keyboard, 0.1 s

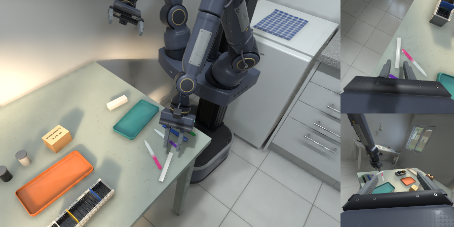R -146 438 851, 11 9 -99, -90 -42 -14, 110. L 41 670 469, -15 86 -48, -95 1 30, 34. Camera 1516, 4 73 68, 100 -5 0

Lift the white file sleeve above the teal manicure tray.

L> f2
